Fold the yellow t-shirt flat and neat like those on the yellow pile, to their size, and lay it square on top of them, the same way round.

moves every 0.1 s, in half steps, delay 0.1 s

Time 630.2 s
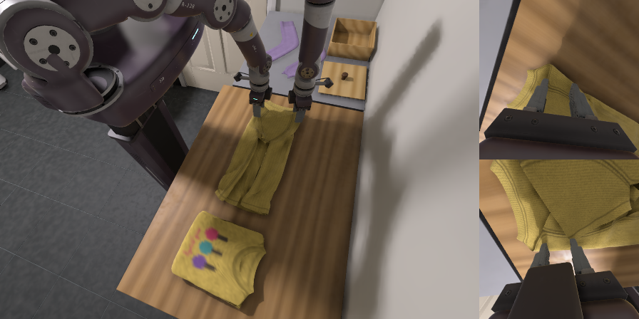C561 R507680401501600500467501406043e478564377 L542679391500600500502500400042e530552394

R497496499e504496503 Le503498501
Re504496503 Le503498501
Re503498501 Le503500501
Re502500499 Le503500501
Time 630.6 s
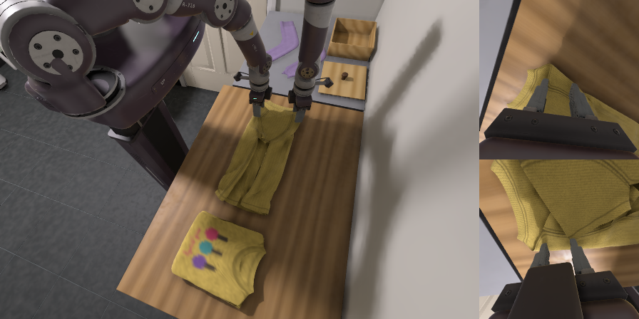C561 R507680401501600500467501406043e478563378 L542679391500600500503500400042e530552394

Re502502499 Le503500501
Re500502500 Le503500501
Re500502500 Le503500501
hold
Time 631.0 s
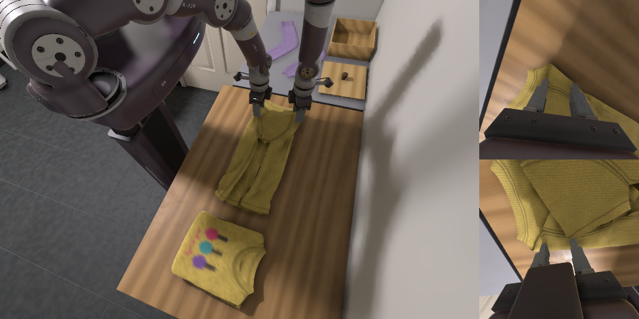C561 R507680402501600500467501406043e478563378 L542679391500600500503500400042e530552394

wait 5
Re502500499 Le501500502
hold
hold
hold
hold
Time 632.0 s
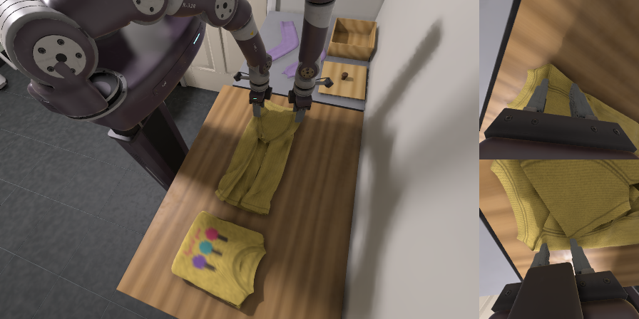C561 R507680401500600500467500406043e478563378 L542679391500600500503500400042e530552394

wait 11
R497496499e503498501 L497496499e501498502
hold
Re503500501 Le501500502
hold
hold
